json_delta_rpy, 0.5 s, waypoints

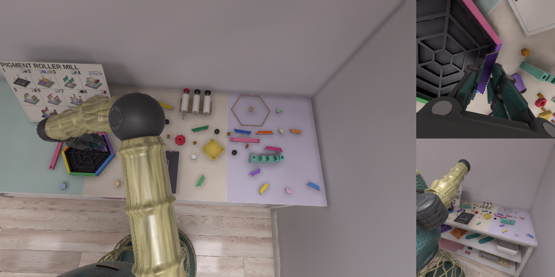R 596 293 69, 18 -23 -96, 61 -74 29, 18. Base. Camera 367 -207 1000, 36 2 -93, 19 -98 5

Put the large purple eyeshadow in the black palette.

{"arm": {"position": {"x": 0.0, "y": -1.0, "z": -2.1}, "rotation": {"roll": 0.0, "pitch": -0.1, "yaw": 0.1}, "grip": 0.07}, "base": {"forward": 0.1, "left": 0.0, "turn_left": 0.0}}
